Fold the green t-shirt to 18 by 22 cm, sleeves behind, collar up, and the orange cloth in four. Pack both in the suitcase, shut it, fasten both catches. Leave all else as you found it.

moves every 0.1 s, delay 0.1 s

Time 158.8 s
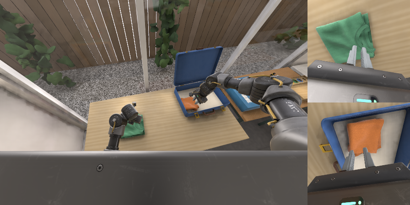C558 R589683368497599513466487593025e617579315 L468683322497599514595507471014e450642246 E500558

hold
B500500503
B500500513
B500500527
R498499501 B500500542
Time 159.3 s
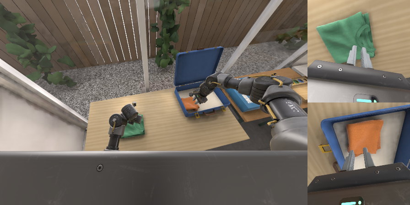C558 R589683368497599513466487593025e617579315 L468683322497599514595507471014e450642246 E500558

R497499501 L498500500 B500500554
R497499501 L498500500 B500500565
B500500572
R499500500 L499500499 B500500577
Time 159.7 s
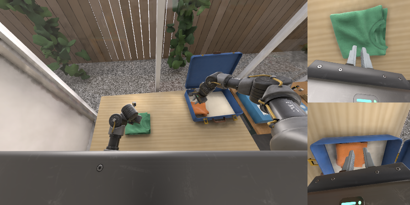C558 R589683368497599513466487593025e617579315 L468683322497599514595507471014e450642245 E500558

B500500577
B500500575
B500500570
B500500562
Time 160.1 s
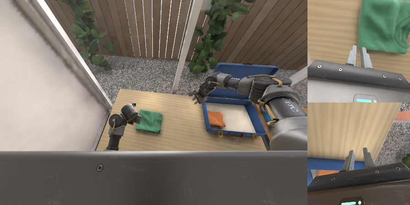C558 R589683368497599513466487593025e616579315 L468683322497599514595507471014e450642245 E500558

B500500551
B500500538
R502500499 L501500500 B500500524
L502500500 B500500510
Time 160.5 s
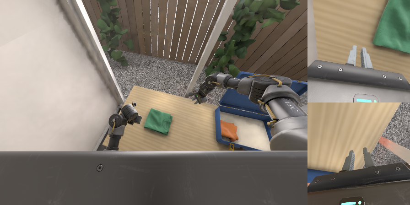C558 R589683368498599513466487593025e617579315 L468683322497599514595507471014e451642245 E500558

R503500499
hold
hold
hold
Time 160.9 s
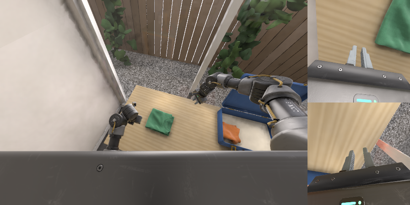C558 R589683368497599513466487593025e617579315 L468683322497599514595507471014e450642246 E500558

hold
L501499501
L506497505502500499500
L515492511505501498500
